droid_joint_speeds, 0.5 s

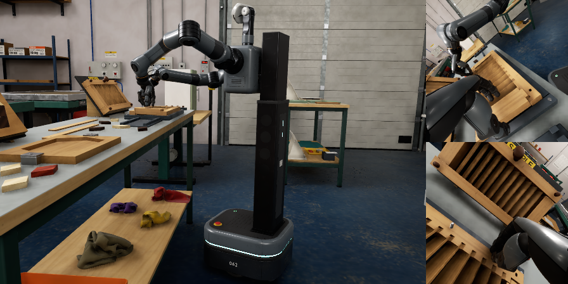R joints 67 12 -55 68 41 -71 39, 668 102 909, -8 -3 -100, 92 39 -9, 0, tips 14 37 122, 23 46 123, 6 49 123, -13 41 61. L joints 69 108 -79 120 132 -49 -58, 455 336 934, -1 3 -100, -38 93 3, 59, tips 17 -9 123, 27 -84 125, 6 -86 124, -13 -41 60. Torso joints 618. Base. Camera -727 1844 1051, 46 -87 -17, -88 -47 2

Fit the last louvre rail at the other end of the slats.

[0.02, -0.02, 0.00, -0.05, 0.01, 0.02, -0.02, 1.00, 0.002, 0.015, -0.006, -0.001, -0.009, -0.004, 0.000, -0.010, -0.004, 0.000, 0.000, 0.000, -0.05, 0.06, -0.01, 0.01, -0.13, -0.03, 0.03, 0.41, 0.000, -0.003, -0.001, -0.001, 0.004, 0.000, 0.000, 0.008, 0.000, 0.001, -0.001, 0.009, 0.000, 0.000, 0.000, 0.000]
